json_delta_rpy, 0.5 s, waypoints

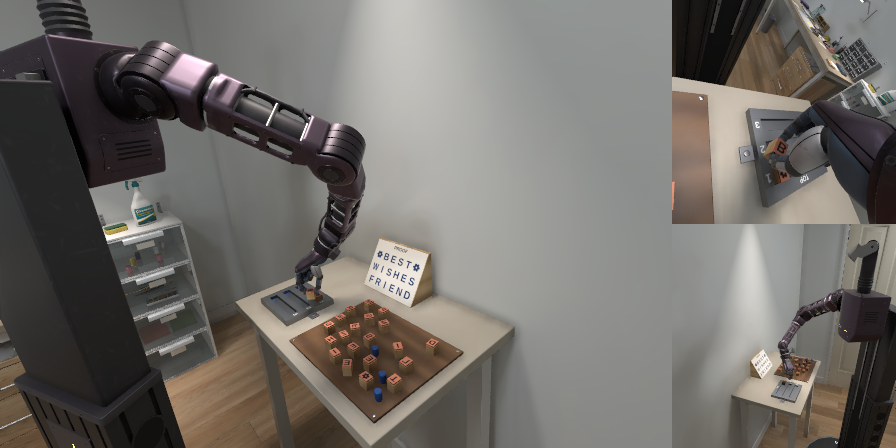R 320 -227 62, 1 0 -100, -26 96 0, 8, tips 13 25 104, 13 55 105, 5 38 53, -9 35 47, -18 35 43. Base. Camera -355 -658 491, 85 42 -30, 41 -91 -11

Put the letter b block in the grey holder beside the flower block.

{"arm": {"position": {"x": 43.0, "y": 21.8, "z": -7.1}, "rotation": {"roll": -0.4, "pitch": 0.3, "yaw": 39.4}, "grip": 0.00, "thumb": {"thumb_x": 1.0, "thumb_y": 12.2, "thumb_z": -3.9}, "index": {"index_x": 1.5, "index_y": -12.0, "index_z": -3.5}, "middle": {"middle_x": 0.0, "middle_y": 0.0, "middle_z": -0.1}, "ring": {"ring_x": -0.3, "ring_y": -0.7, "ring_z": 0.7}, "little": {"little_x": 0.3, "little_y": 0.0, "little_z": 0.0}}, "base": {"forward": 0.1, "left": -0.2, "turn_left": 0.0}}
